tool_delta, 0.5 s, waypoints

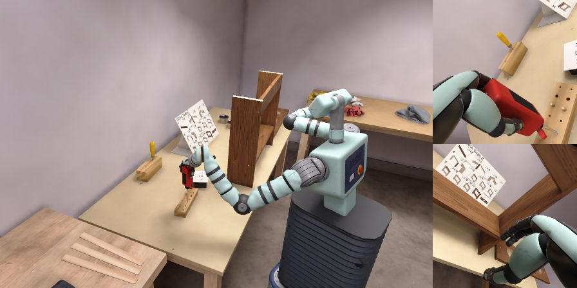R 590 770 1772, -19 97 17, -71 -26 66, 50, tips 12 8 104, 18 70 105, 3 70 106. L -108 850 1254, -6 100 6, 73 9 -68, 37, tips 12 -16 105, 17 -67 106, 3 -65 106. Base. Camera 1787, 2 47 88, 100 -4 0

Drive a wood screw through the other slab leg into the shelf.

R500500500500500500501t501499500m500500500 L500499496500500500485t501473492i500503500m500514496 B500500500
